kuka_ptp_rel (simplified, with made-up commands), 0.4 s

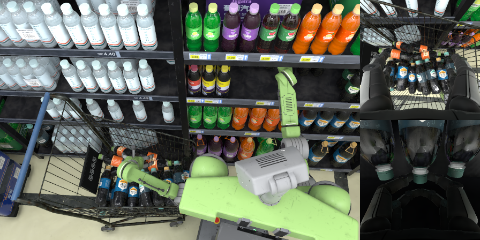R joints -18 36 52 26 -9 -28 -68, 865 22 1280, 98 19 0, -19 98 0, 23, tips 20 -18 146, 18 20 146, -18 5 140, -18 -4 140. L joints 91 5 12 116 107 -160 102, 209 586 952, 53 16 -83, 20 -98 -6, 126, tips 18 74 147, 18 -74 147, -18 -74 147, -18 74 147. Torso joints 715. Base. Camera -257 151 2432, 44 17 -88, 27 -96 -5

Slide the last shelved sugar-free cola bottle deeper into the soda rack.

R: PTP_REL {A1 0.70, A2 5.27, A3 -4.31, A4 -3.31, A5 1.90, A6 3.02, A7 -3.07}
R: GRIP(8.0)
R: SET_thumb({thumb_x -1.3, thumb_y 0.4, thumb_z 0.8})
R: SET_index({index_x 1.0, index_y 0.0, index_z 0.0})
